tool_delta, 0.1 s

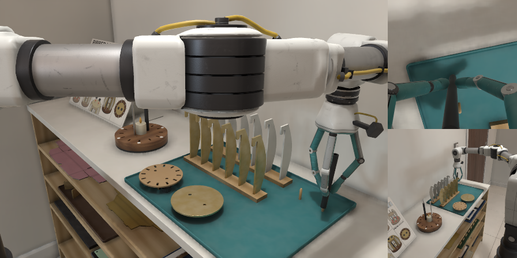R 288 414 637, 0 100 0, -100 0 4, 8, tips 0 -11 199, 10 5 199, -8 4 199. Base. Camera 478, 0 39 92, 100 1 0

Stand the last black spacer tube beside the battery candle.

R500501470500500500492t500506498i491496497m509496497 B500500500
